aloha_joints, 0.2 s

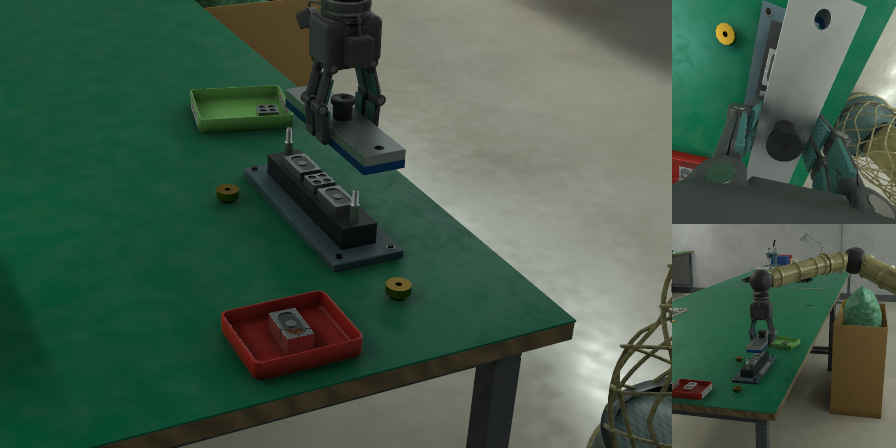R joints 111 27 74 95 109 82 -40, 761 -16 133, -1 0 -100, -97 -24 1, 58. Torso joints 461. Base. Camera 1086 1313 716, -21 -86 -47, -98 21 4
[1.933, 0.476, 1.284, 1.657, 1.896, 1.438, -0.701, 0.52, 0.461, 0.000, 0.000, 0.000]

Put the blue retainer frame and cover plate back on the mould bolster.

[1.912, 0.444, 1.276, 1.591, 1.882, 1.428, -0.732, 0.43, 0.462, 0.000, 0.000, 0.000]
